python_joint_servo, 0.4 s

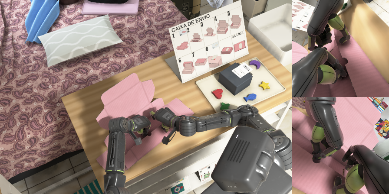R joints 50 29 -64 115 8 -83 63, 521 -66 40, 33 1 -94, 94 8 33, 27, tips 15 18 106, 16 75 108, 6 44 74, -10 40 66, -21 39 60. L joints 62 18 -57 70 86 -73 -48, 534 8 13, 1 -5 -100, -4 100 -5, 0, tips 13 -57 117, 20 -40 120, 5 -39 119, -10 -43 56, -22 -42 51. Torso joints 334. Base. Camera -99 410 1347, 48 -33 -81, -62 -78 -5
right.servo_j([0.868, 0.508, -1.113, 2.007, 0.139, -1.445, 1.101])
right.gripper.move(0.027)
right.move_thumb(0.015, 0.018, 0.106)
right.move_index(0.016, 0.075, 0.108)
right.move_middle(0.006, 0.044, 0.074)
right.move_ring(-0.010, 0.040, 0.066)
right.move_little(-0.021, 0.039, 0.060)
left.servo_j([1.082, 0.314, -0.997, 1.224, 1.495, -1.268, -0.844])
left.gripper.move(0.000)
left.move_thumb(0.013, -0.057, 0.117)
left.move_index(0.020, -0.040, 0.120)
left.move_middle(0.005, -0.039, 0.119)
left.move_ring(-0.010, -0.043, 0.056)
left.move_little(-0.022, -0.042, 0.051)
torso.move(0.334)
base.move(0.000, 0.000, 0.000)

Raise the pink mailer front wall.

right.servo_j([0.854, 0.508, -1.121, 1.975, 0.116, -1.407, 1.106])
right.gripper.move(0.024)
right.move_thumb(0.016, 0.020, 0.106)
right.move_middle(0.006, 0.044, 0.075)
left.servo_j([1.061, 0.314, -1.006, 1.211, 1.490, -1.261, -0.860])
left.move_thumb(0.018, -0.066, 0.113)
left.move_index(0.020, -0.038, 0.120)
left.move_middle(0.005, -0.038, 0.119)
left.move_ring(-0.010, -0.042, 0.056)
left.move_little(-0.021, -0.041, 0.051)
